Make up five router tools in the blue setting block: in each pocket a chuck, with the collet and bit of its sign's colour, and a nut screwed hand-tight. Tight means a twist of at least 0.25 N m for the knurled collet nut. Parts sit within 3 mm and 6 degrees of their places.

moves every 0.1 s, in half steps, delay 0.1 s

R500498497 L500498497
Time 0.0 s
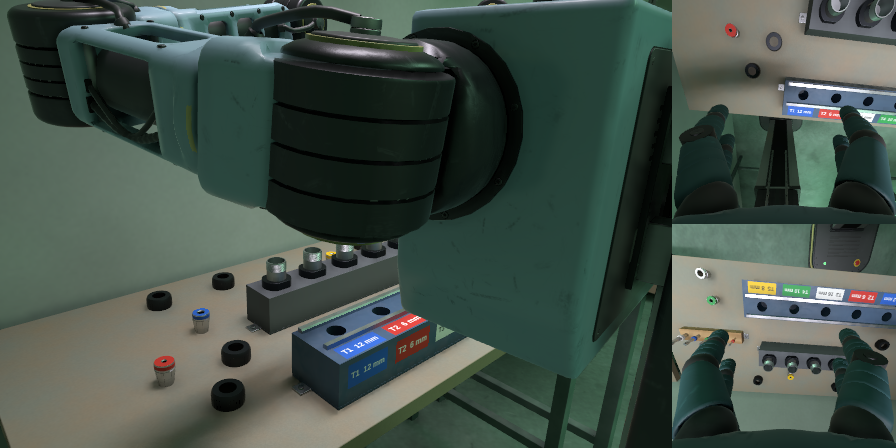C518 R569534486500600500431500428112t519434631i519566631m481566631r481434631e633494448 L486542424500600500569500572112t519566631i519434631m481434631r481566631e447500359

hold
R501496496e496514505 Le503504503
Re496528507 Le503510503
Re493544512 L501498496e506518502
Re489558517 Le507522504
R500500497e485568521 Le507526504
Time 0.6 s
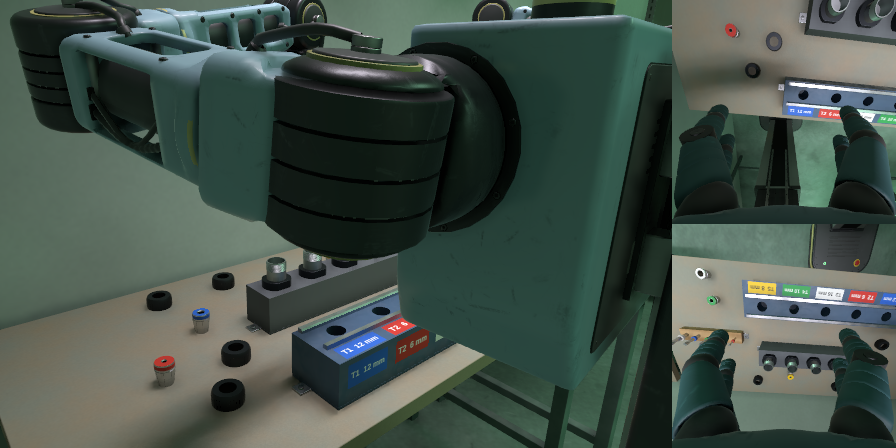C518 R569534486500600500431500428112t519434631i519566631m481566631r481434631e633497448 L486542424500600500569500572112t519566631i519434631m481434631r481566631e448501359

Re481574526 Le509526505
Re480576528 L500498497e509526505
Re480564525 L500500497e507522504
R501500496e486546517 L500500497e507518504
hold
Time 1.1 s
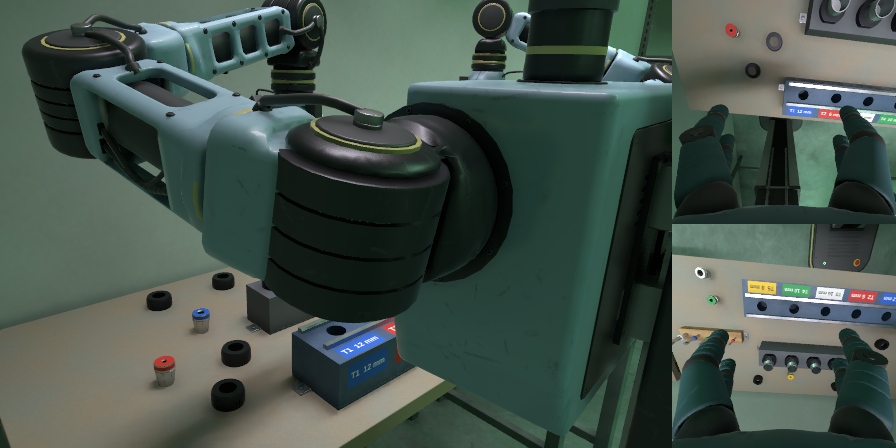C518 R569534486500600500431500428112t519434631i519566631m481566631r481434631e630510452 L485542424500600500569500572112t519566631i519434631m481434631r481566631e449506360

hold
hold
hold
hold
B500498500
B502491498
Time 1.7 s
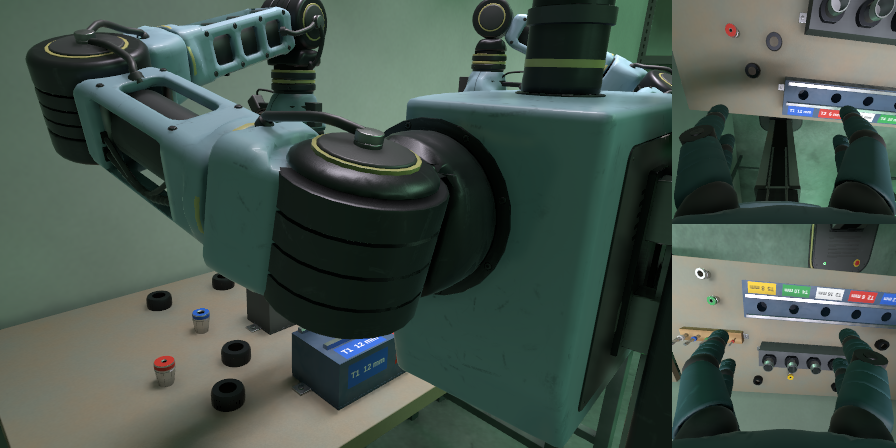C518 R569534486500600500431500428112t519434631i519566631m481566631r481434631e629513453 L486542424500600500569500572112t519566631i519434631m481434631r481566631e449507360

B504480495
B507468491
B508458488
B510450486
B511445485
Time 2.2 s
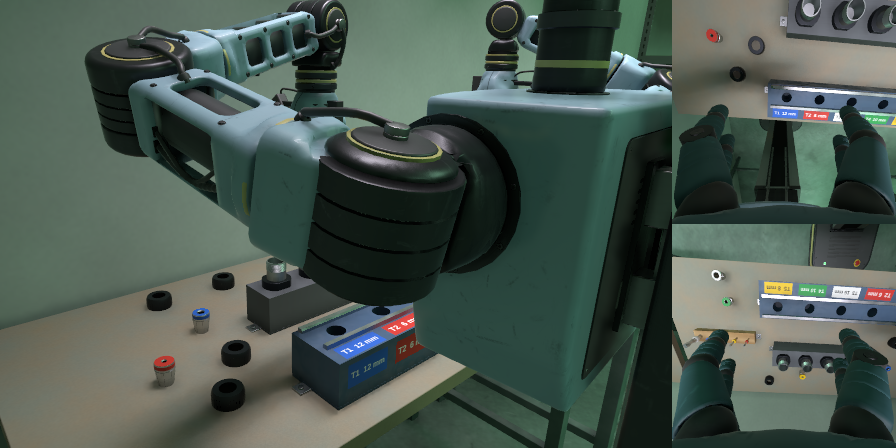C518 R580534497500600500429500430112t519434631i519566631m481566631r481434631e638513462 L495542438500600500571500570112t519566631i519434631m481434631r481566631e456507372

B511443485
B511444486
B510448487
B509455488
B507464490
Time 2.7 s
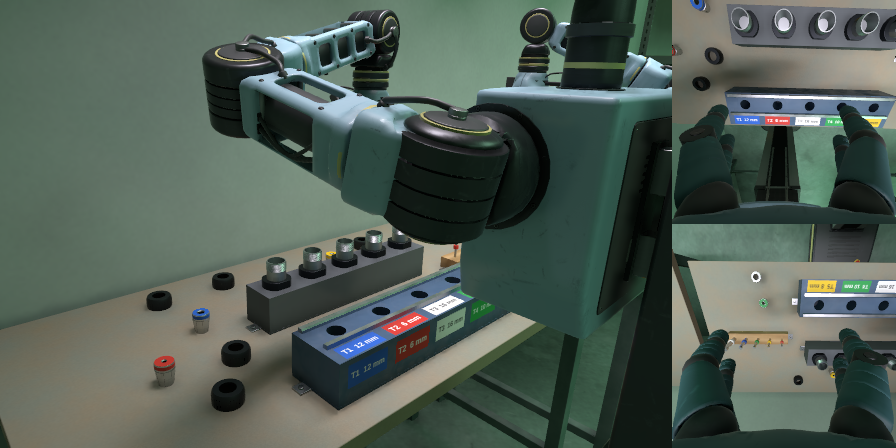C518 R604534520500600500426500433112t519434631i519566631m481566631r481434631e659513481 L516542465500600500574500567112t519566631i519434631m481434631r481566631e473507401

B505475493
B502488496
hold
hold
hold
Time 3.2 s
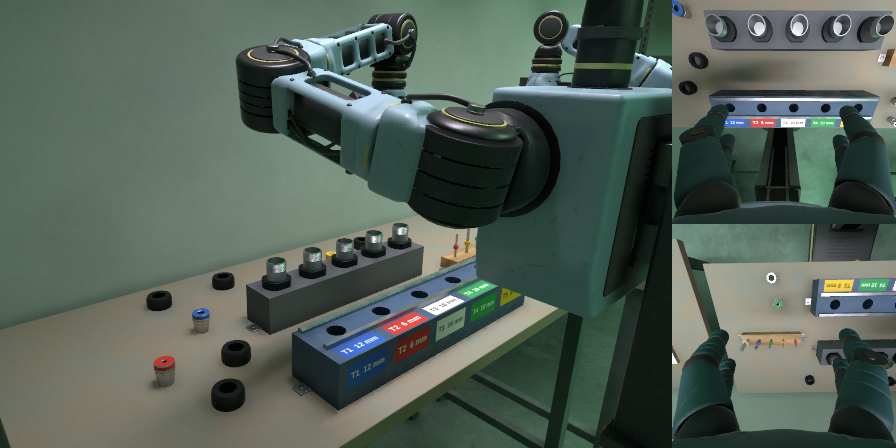C518 R611534526500600500424500435112t519434631i519566631m481566631r481434631e668513488 L522542473500600500576500565112t519566631i519434631m481434631r481566631e480507412

hold
hold
hold
hold
hold
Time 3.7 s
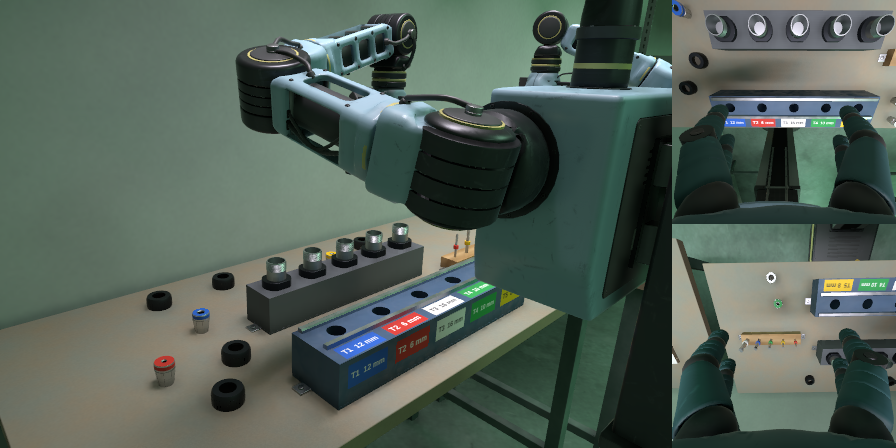C518 R611534527500600500424500435112t519434631i519566631m481566631r481434631e668513488 L523542473500600500576500565112t519566631i519434631m481434631r481566631e480507412

hold
R497504500499496502500
R489516507495490506500e494518511
R474534512489480514500e488532518
R453550516485468521500e477546528
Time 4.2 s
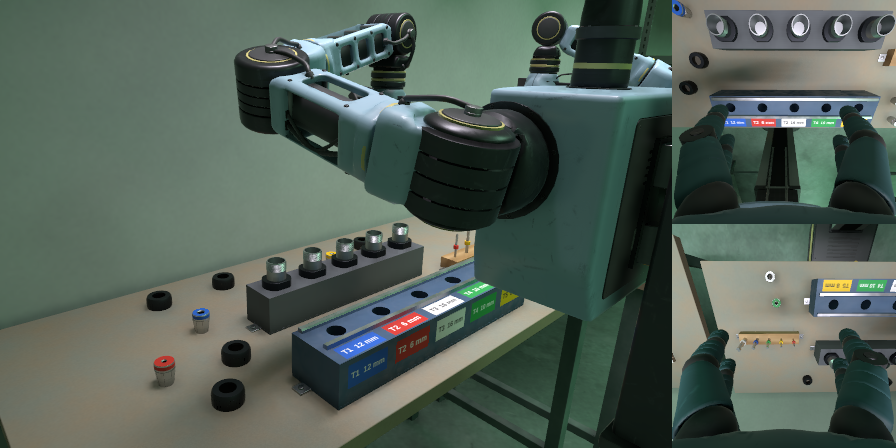C518 R610536527497600498427496431112t519434631i519566631m481566631r481434631e667515489 L523542473500600500576500565112t519566631i519434631m481434631r481566631e480507412

R429566520483454527500e464558540 Le503500500
R400578521482442532500e448566551
R371582518486428533500e426562561
R343584511489418532500e407550566
R325578502497408529500e387536568
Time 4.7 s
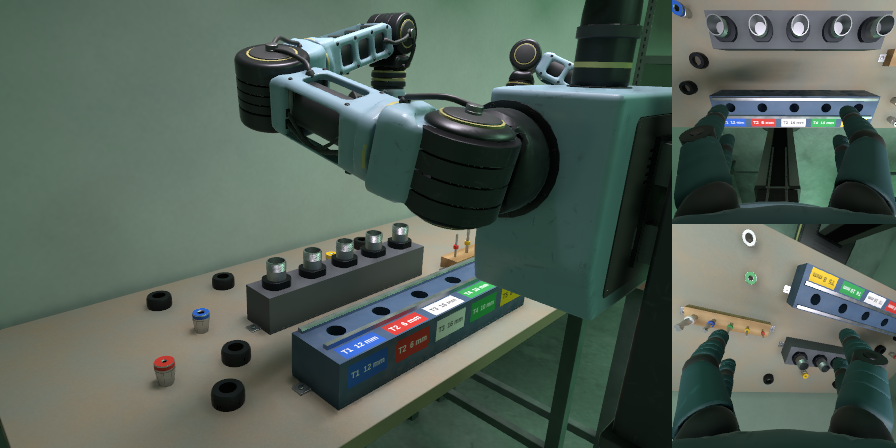C518 R594549531483597483456477413112t519434631i519566631m481566631r481434631e661524496 L523542473500600500576500565112t519566631i519434631m481434631r481566631e480507412

R316570491507402524500e374514565
R315558486516400515500e364486559
R328546483524400509500e365464547
R348532489532406503500e369448537
R375520498537414496500e380436520 Le502500501
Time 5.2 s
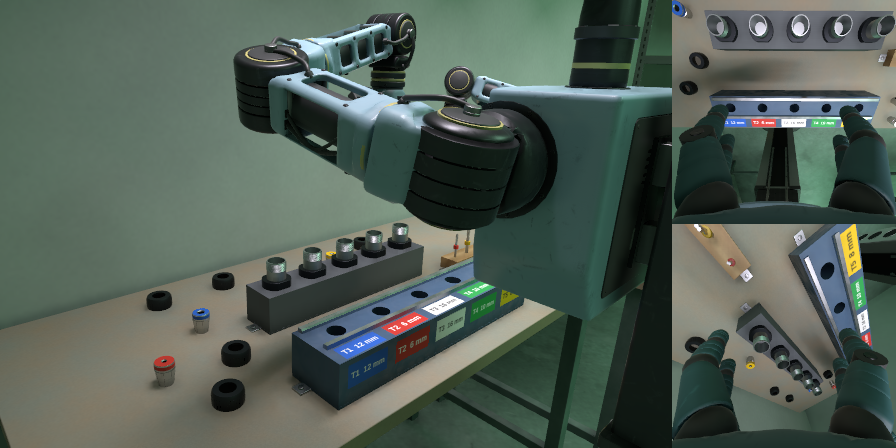C518 R559562530486596476520479404112t519434631i519566631m481566631r481434631e637527509 L522542473500600500576500565112t519566631i519434631m481434631r481566631e480507412

R400510508539424493500e397432509
R426500514539436490500e411432502
R448494519533450491500e434442495
R468490517526466493500e453456495
R483492512517480496500e470474496
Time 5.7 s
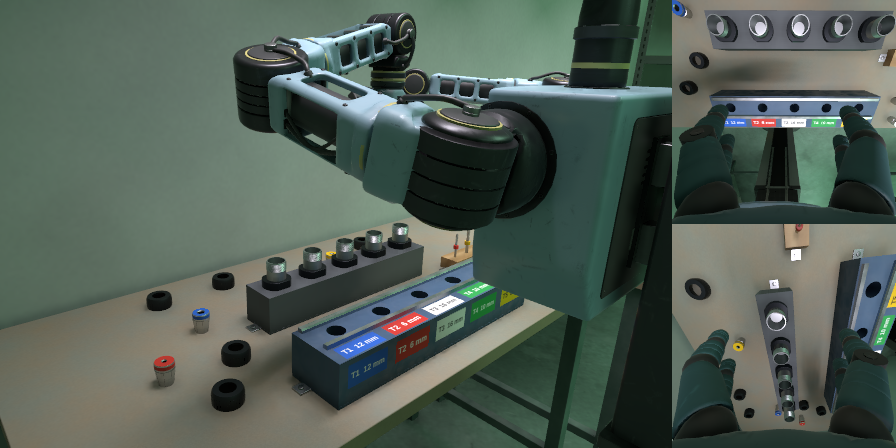C518 R542564532498600494561497421112t519434631i519566631m481566631r481434631e617515511 L522542473500600500576500565112t519566631i519434631m481434631r481566631e480507412

Re484486497
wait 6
R499498494
hold
hold
hold
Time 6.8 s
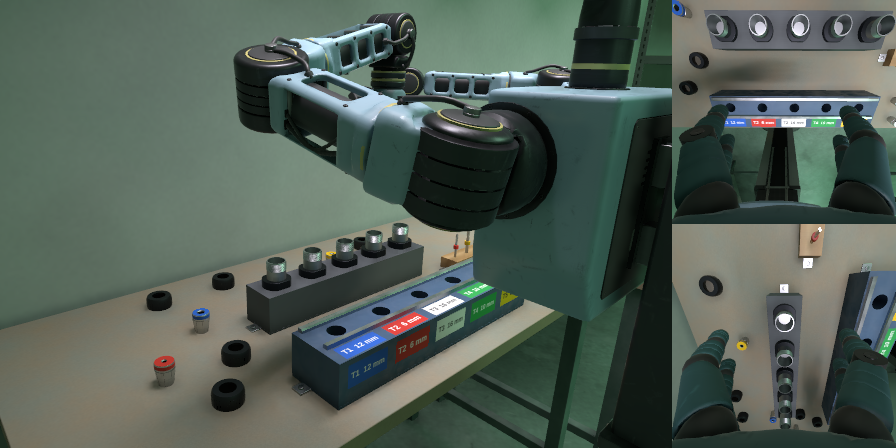C518 R541563534500600500566500425112t519434631i519566631m481566631r481434631e614511510 L522542473500600500576500565112t519566631i519434631m481434631r481566631e480507412

R501510496t500506500i500494500m500494500r500506500 L487500503500486500500t500494500i500506500m500506500r500494500e498492496
R501526496t500512500i500488500m500488500r500512500 L471500510500472500500t500488500i500512500m500512500r500488500e498482490
R501554496t500512500 L441500524502460501500t500488500i500512500m500512500r500488500e496482489
R501578496t500511500i500489500m500489500r500511500 L416504537503456500500t500489500i500511500m500511500r500489500
R501584496t500511500i500489500m500489500r500511500 L395514546502454501500t500489500i500511500m500511500r500489500
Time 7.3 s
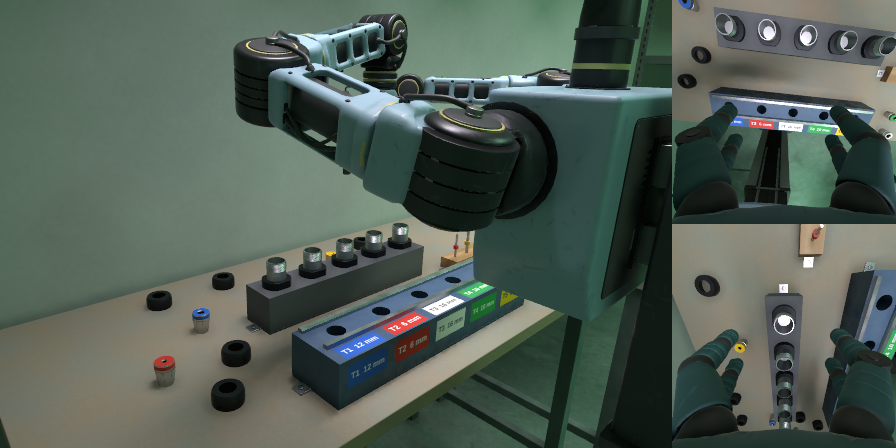C518 R541568533500600500566500425093t519446631i519555631m481555631r481445631e614512511 L518542475500600500566500575093t519554631i519445631m481445631r481555631e480505411

R501580496t500511500i500489500m500489500r500511500 L387532550500454500500t500489500i500511500m500511500r500489500
R501560496t500511500i500489500m500489500r500511500 L394558547500454500500t500489500i500511500m500511500r500489500
R501542496t500511500i500489500m500489500r500511500 L405580541502454501500t500489500i500511500m500511500r500489500
Rt500511500i500489500m500489500r500511500 L422602532502454501500t500489500i500511500m500511500r500489500
R501510496t500511500i500489500m500489500r500511500 L438616525503454503500t500488500i500511500m500511500r500489500
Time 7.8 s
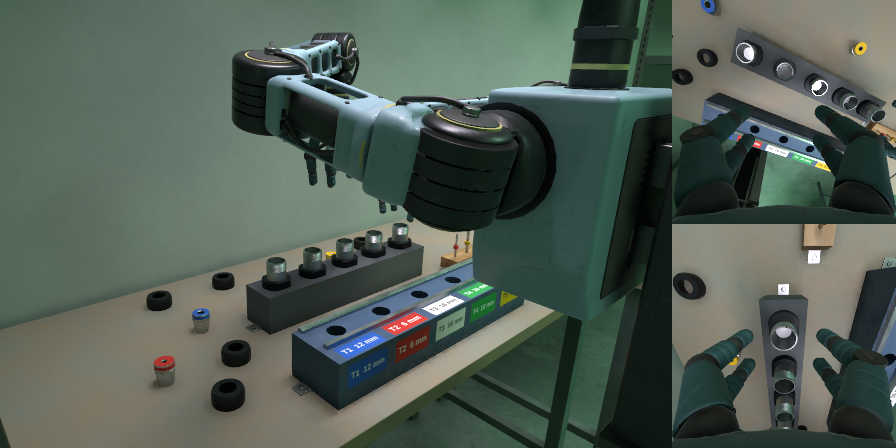C518 R541581533500600500566500425062t519462631i519540632m481540632r481460632e614518511 L498551485501600499540500592062t519538631i519459631m481459631r481541631e479508411

Rt500510500i500489500m500489500r500511500 L456626516502454501500t500490500i500512500m500512500r500488500
Rt500505500i500494500m500494500r500506500 L471626510502454501500t500495500i500506500m500506500r500494500
Rt500504499i500495499m500495499r500505499 L483614504502454501500t500496500i500505500m500505500r500495500
Rt500504499i500494499m500494499r500506499 L492596501502454501500t500496499i500505499m500505499r500495499
Rt500511497i500484496m500484496r500516496 L497570497502454501500t500488497i500517496m500517496r500483496
